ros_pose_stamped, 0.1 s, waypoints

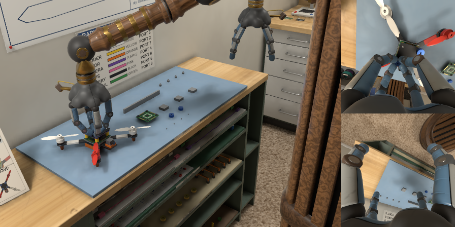R 602 -354 1061, 0 0 -100, 0 100 0, 195, tips 0 -110 179, 109 0 179, 0 109 179, -109 0 179. L 572 386 956, 0 -1 -100, 99 -13 0, 14, tips 0 15 179, 16 1 179, 1 -18 179, -17 0 179. Base. Camera -449 736 1598, 73 -47 -49, -55 -83 -3
right_pose: {position: {x: 0.6019, y: -0.3536, z: 1.0609}, orientation: {x: 0.000, y: -1.000, z: -0.001, w: 0.001}}
right_gripper: {position: 0.1954}
right_thumb: {thumb_x: 0.0000, thumb_y: -0.1096, thumb_z: 0.1789}
right_index: {index_x: 0.1094, index_y: 0.0000, index_z: 0.1790}
right_middle: {middle_x: 0.0000, middle_y: 0.1094, middle_z: 0.1790}
right_ring: {ring_x: -0.1094, ring_y: 0.0000, ring_z: 0.1790}
left_pose: {position: {x: 0.5718, y: 0.3864, z: 0.9563}, orientation: {x: 0.751, y: 0.660, z: -0.001, w: 0.002}}
left_gripper: {position: 0.0140}
left_thumb: {thumb_x: 0.0000, thumb_y: 0.0152, thumb_z: 0.1788}
left_index: {index_x: 0.0163, index_y: 0.0007, index_z: 0.1790}
left_middle: {middle_x: 0.0007, middle_y: -0.0184, middle_z: 0.1794}
left_ring: {ring_x: -0.0174, ring_y: -0.0002, ring_z: 0.1795}
base: {forward: 0.0000, left: 0.0000, turn_left: 0.000}

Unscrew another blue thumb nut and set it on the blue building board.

right_pose: {position: {x: 0.6022, y: -0.3537, z: 1.0602}, orientation: {x: 0.000, y: -1.000, z: 0.000, w: 0.001}}
left_pose: {position: {x: 0.5719, y: 0.3862, z: 0.9559}, orientation: {x: 0.584, y: 0.812, z: 0.000, w: 0.002}}
left_gripper: {position: 0.0003}
left_thumb: {thumb_x: 0.0000, thumb_y: 0.0063, thumb_z: 0.1739}
left_index: {index_x: 0.0037, index_y: -0.0002, index_z: 0.1718}
left_middle: {middle_x: -0.0023, middle_y: -0.0044, middle_z: 0.1722}
left_ring: {ring_x: -0.0055, ring_y: -0.0007, ring_z: 0.1728}
base: {forward: -0.0001, left: 0.0000, turn_left: 0.000}
